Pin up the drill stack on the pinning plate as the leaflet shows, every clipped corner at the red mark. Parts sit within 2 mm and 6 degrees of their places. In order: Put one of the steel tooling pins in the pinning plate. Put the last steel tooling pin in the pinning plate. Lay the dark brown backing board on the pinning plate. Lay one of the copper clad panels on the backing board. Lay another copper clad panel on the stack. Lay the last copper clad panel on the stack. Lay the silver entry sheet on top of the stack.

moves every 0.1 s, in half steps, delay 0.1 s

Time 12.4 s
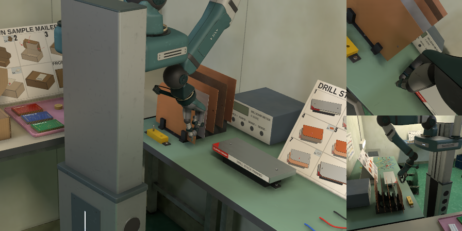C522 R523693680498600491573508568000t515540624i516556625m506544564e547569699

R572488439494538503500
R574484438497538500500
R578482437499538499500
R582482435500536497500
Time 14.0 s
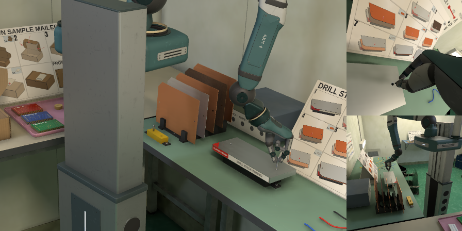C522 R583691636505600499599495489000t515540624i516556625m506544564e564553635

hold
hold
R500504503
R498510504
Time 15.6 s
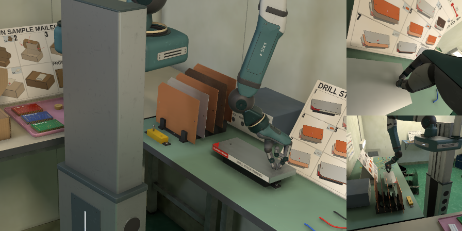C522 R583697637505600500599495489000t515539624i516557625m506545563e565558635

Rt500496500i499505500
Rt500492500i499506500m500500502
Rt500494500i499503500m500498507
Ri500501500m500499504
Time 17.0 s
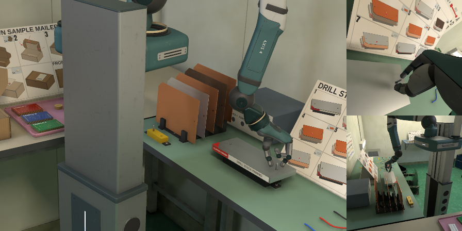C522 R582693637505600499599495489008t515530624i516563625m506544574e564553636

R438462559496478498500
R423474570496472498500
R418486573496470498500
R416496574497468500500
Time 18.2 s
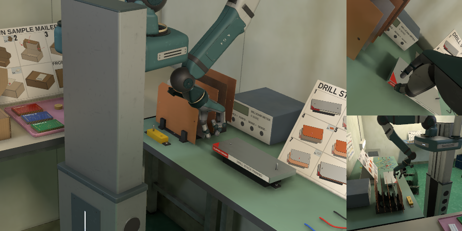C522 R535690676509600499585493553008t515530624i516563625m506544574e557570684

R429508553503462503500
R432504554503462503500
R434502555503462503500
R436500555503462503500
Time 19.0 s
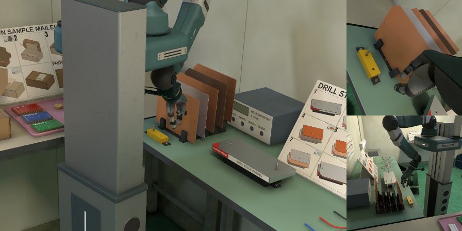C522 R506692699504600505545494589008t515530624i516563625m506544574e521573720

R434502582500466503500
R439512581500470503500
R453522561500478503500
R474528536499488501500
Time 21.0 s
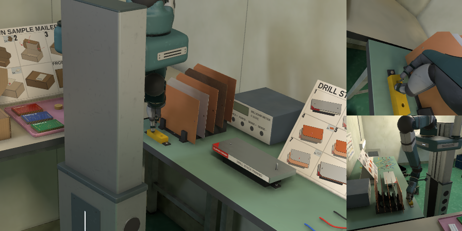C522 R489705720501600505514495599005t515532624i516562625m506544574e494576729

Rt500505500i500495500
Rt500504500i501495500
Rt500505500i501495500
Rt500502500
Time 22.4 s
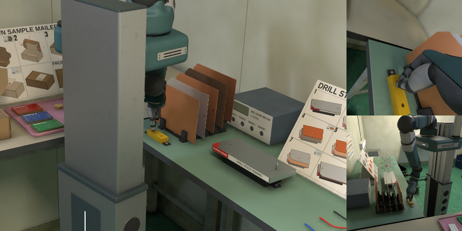C522 R489705720501600505514495599000t515538624i516555625m506544568e494576729

R503468497500502500500
R516450479504510502500m500500497
R534440457508518500500
R548450438511526497500
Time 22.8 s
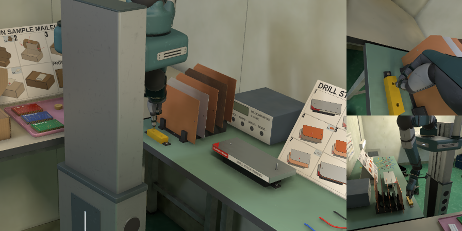C522 R490699718501600506517494598000t515538624i516555625m506544565e496571728

R557468426511532497500
R561482422511536497500
R561492425509538495500
R560498429506538494500
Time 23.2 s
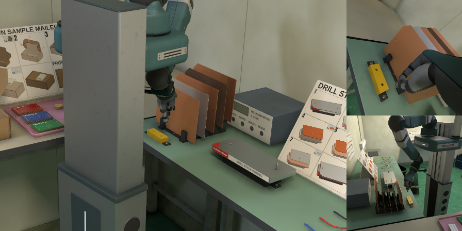C522 R501691705504599514538486591000t515538624i516555625m506544563e513576724

R558500436503538497500
R562500444500540497500
R566498451499538499500
R573494458494538500500
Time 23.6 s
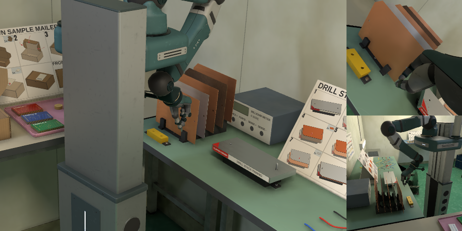C522 R514690691510598514562482577000t515538624i516555625m506544563e534583711

R583492462493538504500
R594488468493538507500
R604486473494536508500
R608490477494532508500
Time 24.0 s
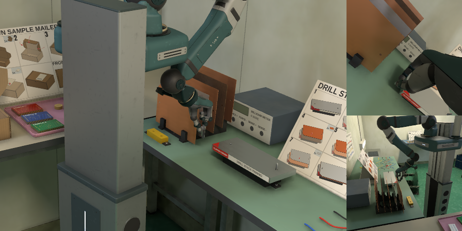C522 R531689684511599507581487557000t515538624i516555625m506544563e552573693

R602498480496526510500
R571512485496516507500
R536524491498508504500
R513518496
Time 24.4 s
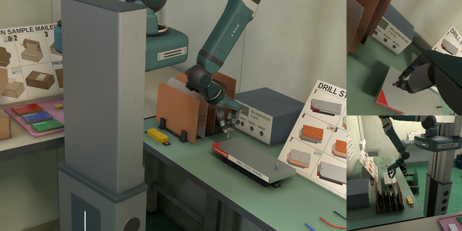C522 R551689680505600503591494541000t515538624i516555625m506544563e558558679

R504506499
hold
R500500497500500500500
R500502500
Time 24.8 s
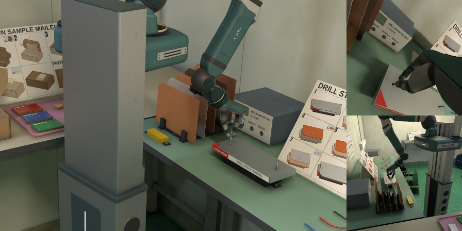C522 R552691679505600502592495540000t515538624i516555625m506544563e559560678

R500506503
R501512504500498500500
R501516501
R500518500
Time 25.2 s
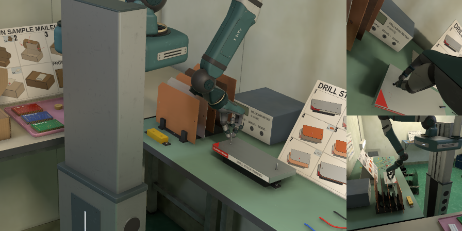C522 R553693680505600502592495540000t515538624i516555625m506544563e559561678

R500516500
R500514500
hold
R500502500
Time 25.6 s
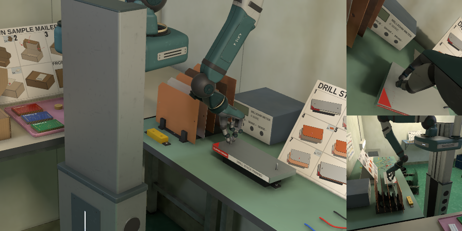C522 R553696680505600502591495540000t515538624i516555625m506544563e559565679

hold
hold
Rt501504499i501496499
Rt501500500i500499500
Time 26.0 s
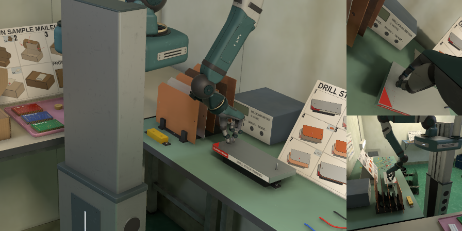C522 R553696680505600502591495540000t515538624i516555625m506544563e559565679

Rt500498500i500502500
Rt499496500i499504500
Rt499494500i499507500m500500502
Ri499506500m500497504
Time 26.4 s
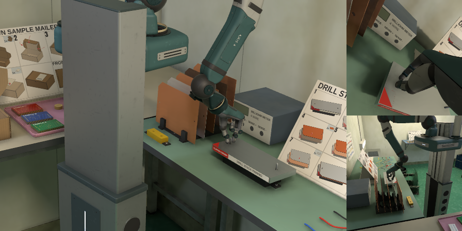C522 R553696680505600502591495540001t515535624i516558626m506544563e559565679

Rt500497500m500499507
Ri500501500m500500504
Rm500500503
Rm500500502
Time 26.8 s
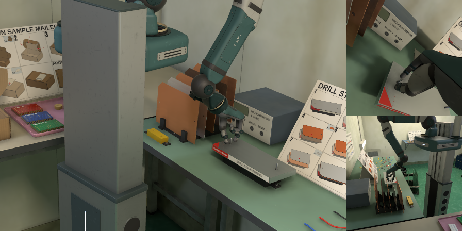C522 R553696680505600502591495540006t515532624i515563626m507543569e559565679

R500496500m500500502
R500488500m500500502
R500474500m500500502
R499460499m500500502
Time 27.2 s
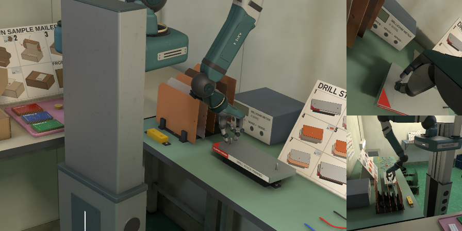C522 R553695680505600502591495540006t515532624i516563626m507543571e559564679

R499458499
R500468500m500501502
R500482500
hold
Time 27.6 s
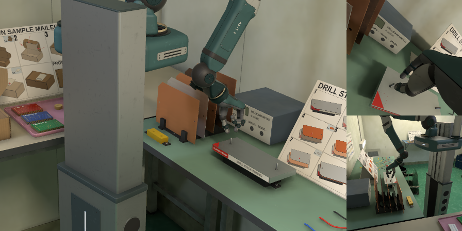C522 R553687680505600502591495540006t515532624i516563626m507543574e558555678

R500498500
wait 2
Rt500498500i500502500
Rt500490502i500513502m499501511
Rt500475502i501525502m498509532
Rt500464500i503531500m496538547
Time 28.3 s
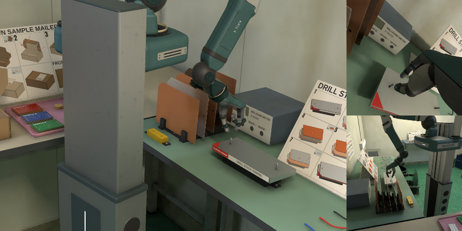C522 R553686680505600502591495540016t515526626i515570627m506543581e558554678

Rt501469497i502527497m497559537
Rt500479496i505519496m500552517
Rm501527502
Rm501510499
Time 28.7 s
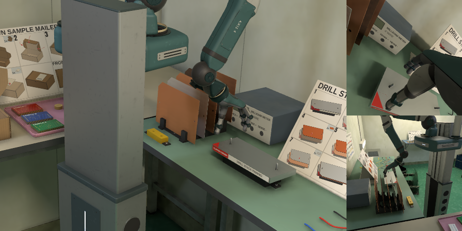C522 R553687680505600502591495540092t516492624i518601625m503596626e558554678

hold
R500496500t500509501i500488501m500491500
R500486503496496501500t500512501i500483501m500487500
R500476508491488503500t500515501i500485501m500488500
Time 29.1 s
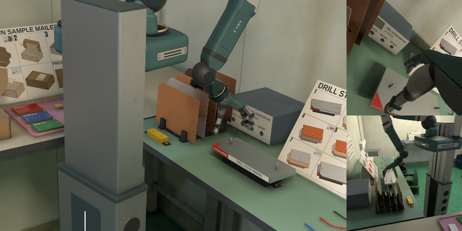C522 R553686680505600502591495540096t515490624i521602625m504604625e558554678

R497470514487480504500t500512500i500487500m500488500
R497466520481474507500t500512500i500487500m500488500
R497468523480470508500t500513500i500488500m500488500
R497470523480470508500t500512500i500488500m500488500
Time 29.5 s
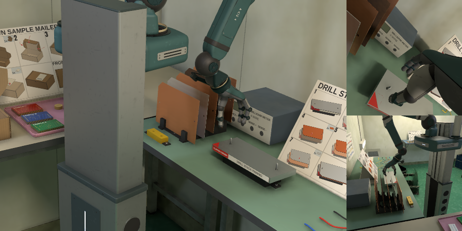C522 R552679683502600491584503555058t515509624i521580625m504584625e551539680

R497472523480470508500t500510500i500488500m500488500
R495474524480468508500t500509500i500488500m500488500
R497476525481468509500t500510500i500495500m500488500
R497476525481468509500t500510500i500496500m500495500
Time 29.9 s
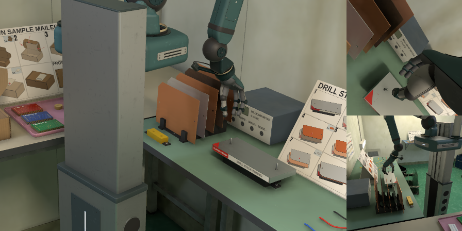C522 R551674686500598479570515569034t515520624i521567625m504571625e545531681

R495476524483468508500t500504500i500498500m500495500
R495476524483468508500t500504500
R495478524483468508500t500502499i500498499m500499499
R495480524484468510500t500501500i500499500m500499500
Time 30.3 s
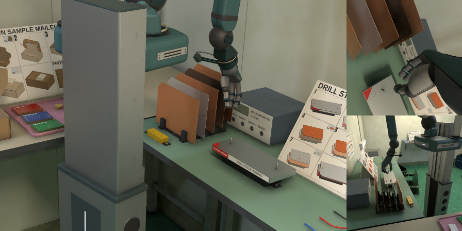C522 R551669690501594466551529581020t515528625i521563625m504563625e538522683

R495480524483468511500t500502500i500498500m500499500
R494480522483468511500t500506499i500496500m500497500
R494480522484468510500t500502500i500501500m500499500
R492482524486468511500i500502500
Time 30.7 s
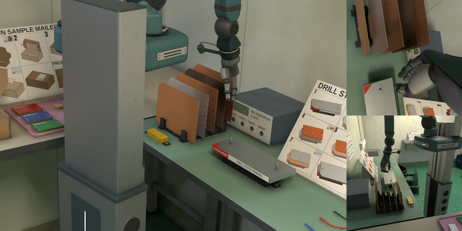C522 R550665695504589455528543586015t515531624i521560625m504562625e532518684

R492484524486468511500m500501500
R494484525486466511500t500499500
R494484525486466511500
R494486525486468511500
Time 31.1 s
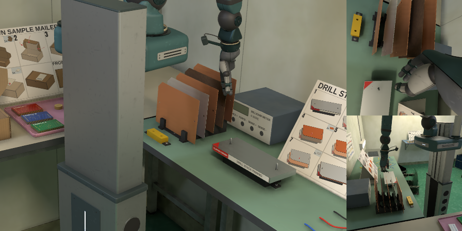C522 R548661699510584447503553585015t515532624i521562625m504562625e528516686

R494486522487468512500
R494488522487468512500
R492488524487466512500
R494490525487468512500
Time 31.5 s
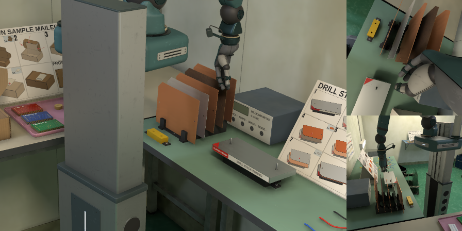C522 R547657704516580442478560576016t515532624i521562625m504562625e526516690

R494490525487468515500
R494492525487468515500
R494492525488468514500
R492492524490468515500
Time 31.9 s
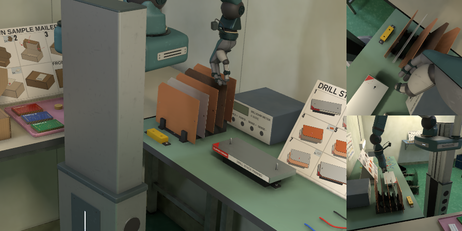C522 R546655710523576439454563562016t515532624i521562625m504562625e524519694

R491492525490466515500
R492492527490466515500
R492494527488468517500
R492494527490468518500
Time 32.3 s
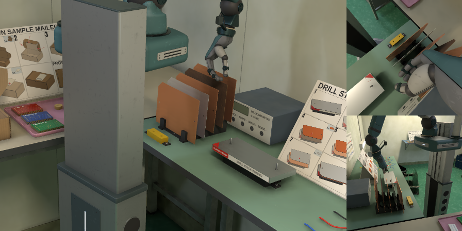C522 R544653716530574440431560540016t515532624i521562625m504562625e522524700

R492494527491468517500
R491494528491470517500
R489496527490470518500
R491496528491468520500
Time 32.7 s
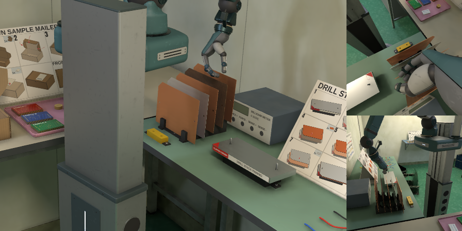C522 R543652721534574442418554521016t515532624i521562625m504562625e521528704

R491498528491468520500
R489498529492470521500
R489498532494470520500
R488498531492470521500
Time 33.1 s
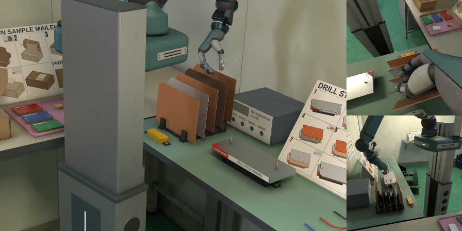C522 R541651728536576446409541498016t515532624i521562625m504562625e520534710

R488498531492470521500
R489498532494470522500
R488500531494472522500
R488502531494472522500
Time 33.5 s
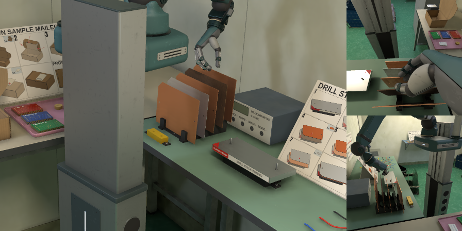C522 R538651735535579450407526475016t515532624i521562625m504562625e518542715

R488504531494472525500
R486506532494472525500
R486514532494474525500
R488520528495478521500
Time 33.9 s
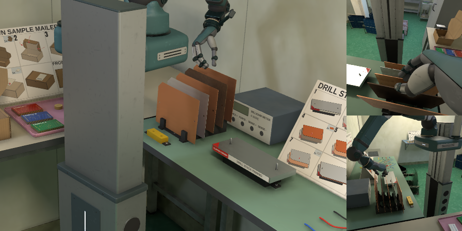C522 R536652741530583453411507455016t515532624i521562625m504562625e516551719

R491526520495484515500
R494526511498490510500
R496516504
hold
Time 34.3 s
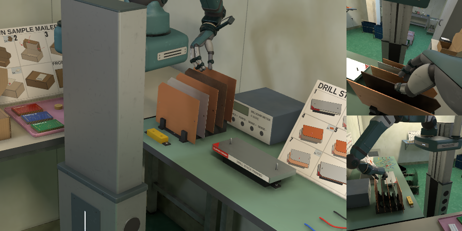C522 R533657746525585454417494444016t515532624i521562625m504562625e514563722

hold
hold
R501516499
R502532496
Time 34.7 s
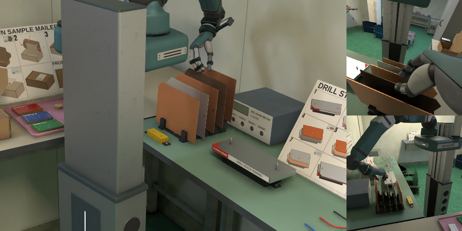C522 R533657746526585454418495444016t515532624i521562625m504562625e514563722

R500538497
R499534499500500500500
R499522499
hold
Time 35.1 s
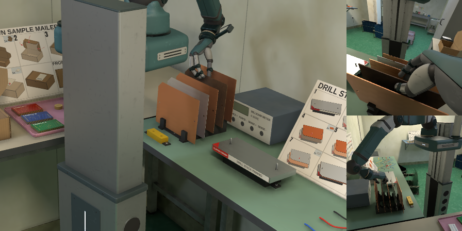C522 R533664746526585454417494444016t515532624i521562625m504562625e514569723

hold
Rt500504500i500496500m500496500
hold
Rt500504500i500495500m500496500
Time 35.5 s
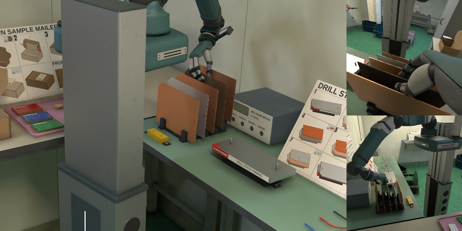C522 R533665746526585454417495444010t515534624i521560625m504559625e514570723

Rt500504500i500495500m500495500
Rt500504500i500495500
Rt500504500i500495500m500495500
Rt500504500i500495500m501500500
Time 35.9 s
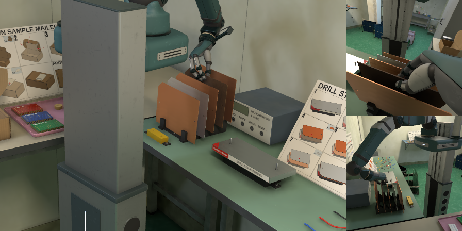C522 R533665745526585454417494444001t515539624i521555626m504555625e514570723

Rt500504500i500500499m500501500
Rt500505498i499495498m500497499
Rt502516493i499487494m500493497
Rt503525487i498480491m501489495
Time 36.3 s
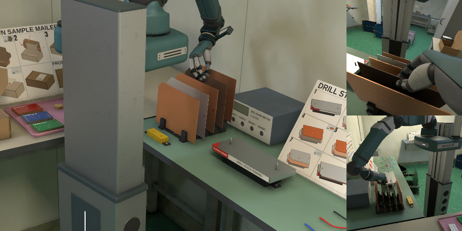C522 R533665746526585454417495444000t515540624i521554626m504555626e514570723

Rt504528486i498479490m501489495
hold
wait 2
R501484501
R503464503
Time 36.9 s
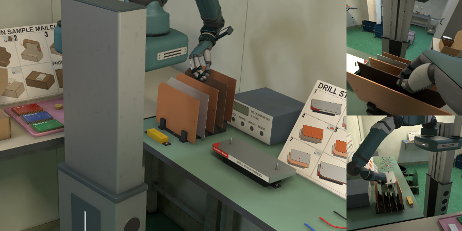C522 R533665745525585454417494444000t515541624i520552625m505553625e515570723

R503438503
R504420496501502499500
R513416471510504499500
R523426440518506499500
